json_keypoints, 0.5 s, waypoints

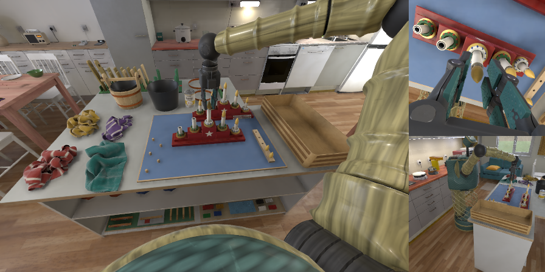R 688 -258 236, 0 0 -100, -17 -99 0, 27. Base. Head -20 43. Camera 128 -30 592, 69 -25 -68, -34 -94 0
{"arm": {"points": [687.8, -257.4, 356.2, 692.0, -234.4, 236.1, 684.2, -280.9, 236.2]}, "base": [0.0, 0.0, 0.000], "head": [-0.351, 0.750]}

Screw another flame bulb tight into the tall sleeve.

{"arm": {"points": [687.2, -257.2, 355.7, 674.3, -237.9, 235.6, 701.2, -276.6, 235.8]}, "base": [0.2, 0.0, 0.000]}
